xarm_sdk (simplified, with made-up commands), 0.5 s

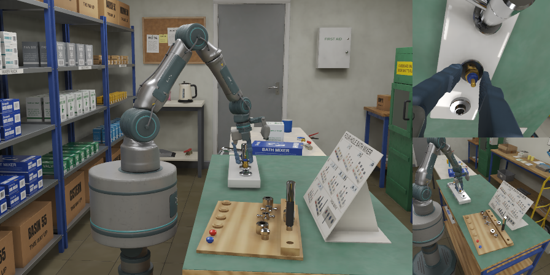R 466 276 84, 18 1 -98, 98 3 18, 39. Base. Camera 395 -1672 528, -6 98 -17, 100 6 0
arm.set_servo_cartesian([465.6, 276.0, 83.9, 169.8, 0.0, 91.7])
arm.set_gripper_position(371)
base.move(0.0, 0.0, 0.0)

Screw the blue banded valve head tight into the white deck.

arm.set_servo_cartesian([458.5, 290.0, 84.0, 169.6, 0.2, 146.3])
base.move(0.1, -0.1, 0.0)
